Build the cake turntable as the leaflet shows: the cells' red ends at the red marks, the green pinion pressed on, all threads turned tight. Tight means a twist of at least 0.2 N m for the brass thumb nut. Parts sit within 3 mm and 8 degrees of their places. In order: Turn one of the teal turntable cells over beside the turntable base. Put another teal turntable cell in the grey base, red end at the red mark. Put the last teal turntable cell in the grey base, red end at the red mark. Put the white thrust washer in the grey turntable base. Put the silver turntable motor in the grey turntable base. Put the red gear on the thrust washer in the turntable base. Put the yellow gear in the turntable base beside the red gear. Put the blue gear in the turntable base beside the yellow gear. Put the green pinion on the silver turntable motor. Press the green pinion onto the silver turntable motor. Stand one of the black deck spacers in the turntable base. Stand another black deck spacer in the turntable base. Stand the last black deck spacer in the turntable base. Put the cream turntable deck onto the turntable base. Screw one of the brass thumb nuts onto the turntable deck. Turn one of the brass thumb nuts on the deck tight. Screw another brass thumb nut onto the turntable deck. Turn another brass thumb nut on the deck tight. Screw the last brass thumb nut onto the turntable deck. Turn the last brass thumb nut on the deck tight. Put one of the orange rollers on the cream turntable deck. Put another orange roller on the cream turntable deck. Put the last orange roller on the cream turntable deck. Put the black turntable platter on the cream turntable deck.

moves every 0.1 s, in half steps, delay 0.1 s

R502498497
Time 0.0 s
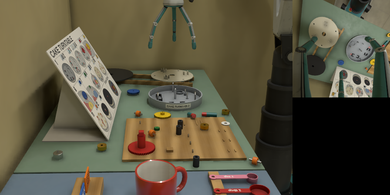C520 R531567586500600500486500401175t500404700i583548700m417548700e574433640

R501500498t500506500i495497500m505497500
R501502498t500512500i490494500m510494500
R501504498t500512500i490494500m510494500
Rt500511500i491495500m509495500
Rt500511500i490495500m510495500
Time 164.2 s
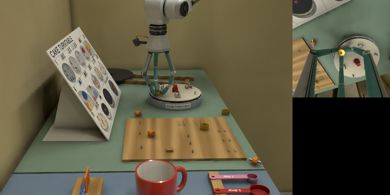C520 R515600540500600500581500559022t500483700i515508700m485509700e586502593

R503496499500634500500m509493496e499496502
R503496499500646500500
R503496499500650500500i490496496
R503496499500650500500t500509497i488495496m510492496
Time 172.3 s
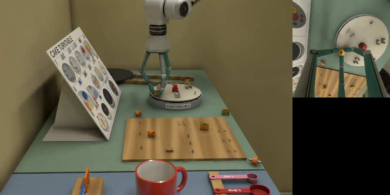C520 R515600540500600500594500465020t500484699i514508699m486509699e587503593

R503498499500650500500i488493496m513490495
R503496499500650500500
R504496498501650498500m513489495
R504496498500650500500
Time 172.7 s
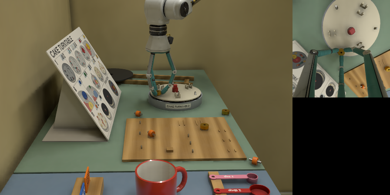C520 R515600540500600500533500406020t500484699i514508699m486509699e587503593

R503498499500650500500
R503498499500650500500
R503496499500650500500e497496501
R504496498500650500500
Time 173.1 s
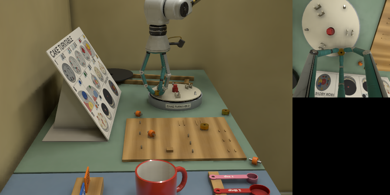C520 R515600540500600500449500414020t500484699i514508699m486509699e586503593

R504496498500650500500
R504498498500650500500
R503498499500650500500
R503498499500650500500
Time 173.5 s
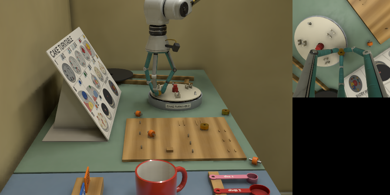C520 R515601540500600500401500485020t500484699i514508699m486509699e586503593

R503496499500650500500m512488495
R504496498500650500500
R504498498500650500500
R504498498500650500500
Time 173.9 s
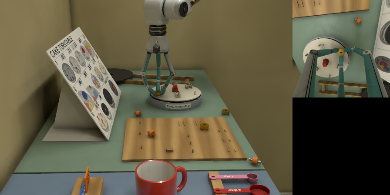C520 R515601540501600500425500566020t500484699i514508699m486508699e586503593

R503498499500650500500
R503496499500652500500e499494502
R503496499500644500500i487493495m513493495
R503496499502602501500
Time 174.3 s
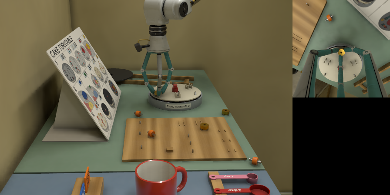C520 R515601540501600500503500600019t500484699i515508699m485505699e586503593

R503498499502554501500
Rt500507498i491495497m509497497
hold
Rm510497497
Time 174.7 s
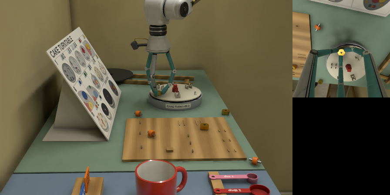C520 R515601540500600500536500593020t500484699i515508699m485506699e586503593

Ri491495497
R503496499500502500500t500504499i496497498m505498498
R503496499500506500500t500499500i499500500m500499500
R503496499500482500500i501500500m499500500
R503498499500436500500t500499500i501501500m499501500
R503498499500390500500t500498500i502501500m498502500
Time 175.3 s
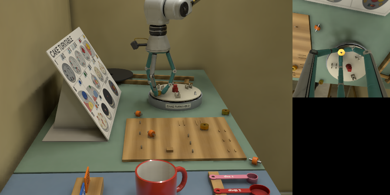C520 R515601540500600500536500593023t500482699i516508699m484507700e586503593

R501498498500366500500t500497500i502501500m498502500
R501496498500360500500t500494500i504503500m495504500
R503496499500358500500
R503496499500358500500m498503500
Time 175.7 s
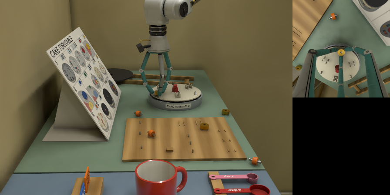C520 R515601540500600500469500595030t500479699i519510699m481509700e586503593

R504498498499358502500
R504498498500358500500
R504498498500358500500
R501496498500358500500
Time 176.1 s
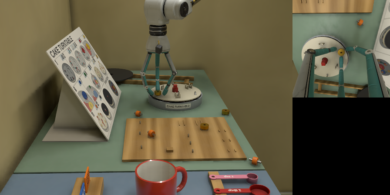C520 R515601540500600500409500541036t500476699i521512699m479512700e587503593

R501496498500358500500e497496501
R503496499500358500500
R503496499500356500500
R503498499500356500500
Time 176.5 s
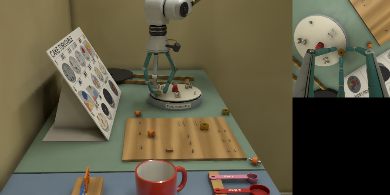C520 R515601540500600500408500460036t500476699i521512699m479512700e586503593

R503498499500358500500
R504498498500358500500
R504496498500358500500
R504498498500358500500
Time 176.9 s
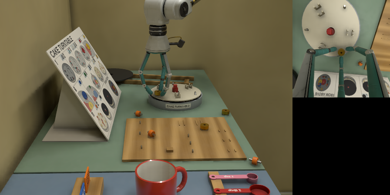C520 R515601540500600500468500405036t500476699i521512699m479512700e586503593

R503498499500358500500
R501498498500358500500
R501496498499358502500e499494502
R503496499499358502500
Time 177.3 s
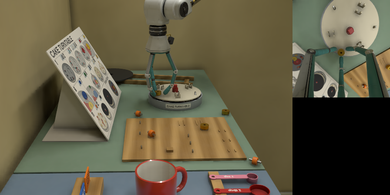C520 R515601540500600500549500413036t500476699i521512699m479512700e586503593

R503496499499358502500
R504498500500358500500
R504498498502358501500
R502498497500358500500
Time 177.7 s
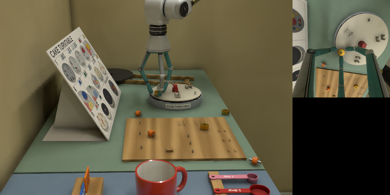C520 R515601540500600500597500477036t500476699i521512699m479512700e586502593

R504496498499356502500
R503496499499382502500
R503496499499426502500
hold
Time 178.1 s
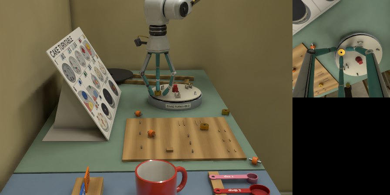C520 R515601540500600500583500555036t500476699i521512699m479512700e587503593

hold
hold
R503498499
hold
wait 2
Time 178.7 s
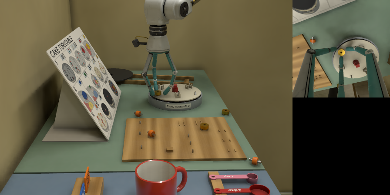C520 R515601540500600499575500566036t500476699i521512699m479512700e587503593

R503498499
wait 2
R503498499500504500500t500505500i495497500m505497500
R503498499500506500500t500511500i491495500
R503498499500510500500t500505500i496497500m505497500
R501496498502510501500t500505500i496497500m505497500
R503496499502510501500t500503499i497498499m503498499
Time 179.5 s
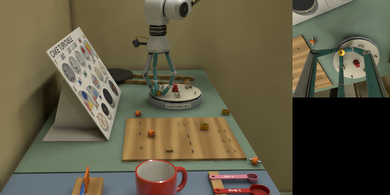C520 R515601540500600499576500564024t500483700i515509700m483510700e587503593

R503496499500516500500t500507498i491495497m507496497
R503498499500556500500t500509497i489494496m509494496
R503498499500600500500t500508497
R503496499500634500500
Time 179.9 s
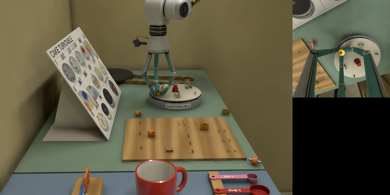C520 R515601540500600500584500554021t500484699i514508699m486509699e587503593

R503496499500646500500
R503496499500650500500t500508498m509493497e496496500
R503496499500650500500t500509497i488493496m510492496
R501496498500650500500t500510497i487492495m511491495
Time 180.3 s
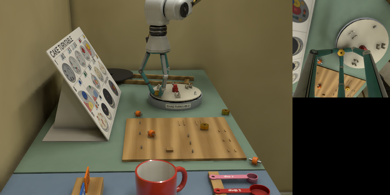C520 R515601540500600500597500476020t500484699i514509699m486509699e587503594

R501496498500650500500t500511497i486492495m512490495
R501496498500650500500
R501496498500650500500
R503496499500650500500
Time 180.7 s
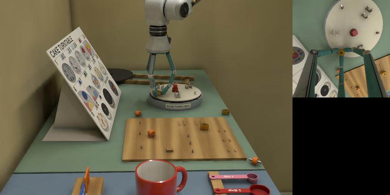C520 R515601540500600500544500410020t500484699i514509699m486509699e587503593

R503496499500650500500
R503496499500650500500
R503496499500650500500
R503496499500650500500
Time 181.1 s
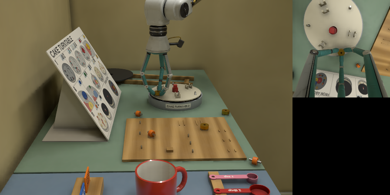C520 R515601540500600500459500409020t500484699i514509699m486509699e587503593

R503496499500650500500e496496500
R503496499500650500500
R503496499500652500500
R503498499500652500500
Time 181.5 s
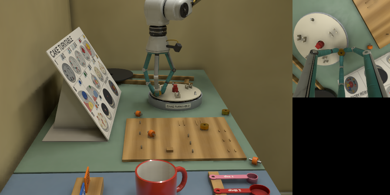C520 R515601540500600500404500473020t500484699i514508699m486509699e586503593

R503498499500650500500m510490495
R503496499500650500500
R503496499500650500500
R503496499500650500500
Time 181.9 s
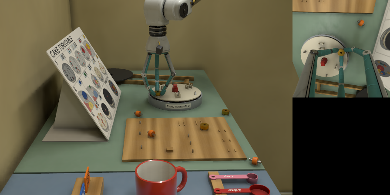C520 R515601540500600500418500557020t500484699i514508699m486509699e586503593

R503496499500650500500
R503498499500650500500
R503498499500642500500
R503496499500602500500
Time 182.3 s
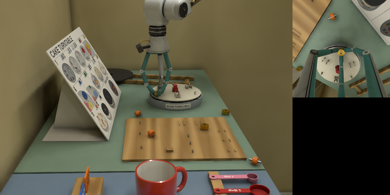C520 R515601540500600500492500600020t500484699i514508699m486508699e586503593

R503496499500556500500
Rt500507498i491495497m507493498
hold
Rm507493497
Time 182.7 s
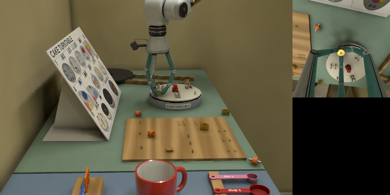C520 R515601540500600499536500593020t500484699i513509699m485508699e587504593

hold
Rt500504499i496497499m504496499
R504498498502504501500t500501500i500500501m500500501
R504498498502480501500t500499500i501501500m499501500
R504498498500430500500t500498500i501501500m499501500
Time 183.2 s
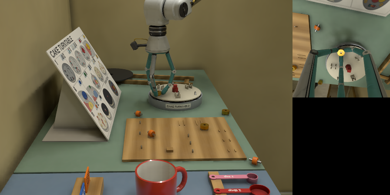C520 R515601540500600500537500593022t500483700i515509700m484509700e587504593

R503498499500384500500i502501499m498501499
R503496499500356500500t500497500m497501500
R503496499500350500500t500495500i505502500m495503500
R503496499500348500500
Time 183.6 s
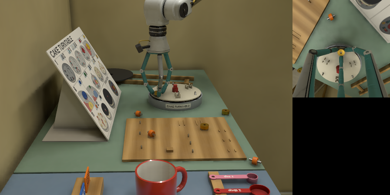C520 R515601540500600500474500597028t500479700i517511699m482510700e587504593

R501496498500348500500
R501496498500346500500
R502496497500346500500i501500500
R504498498500346500500
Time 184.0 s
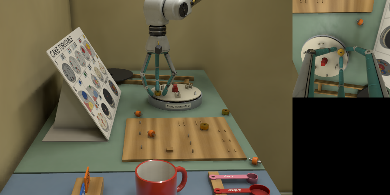C520 R515601540500600500408500540035t500476700i520512700m479512700e586504593

R503498499500346500500
R503496499500346500500
R503496499500348500500
R503496499500348500500e499494502
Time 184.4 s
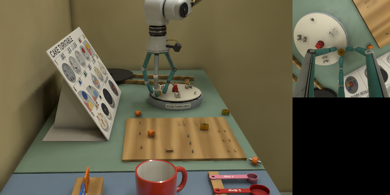C520 R515601540500600500412500453036t500476700i521512700m479512700e587504593

R503498499500348500500
R503496499500346500500
R504498498500346500500
R504498498500346500500
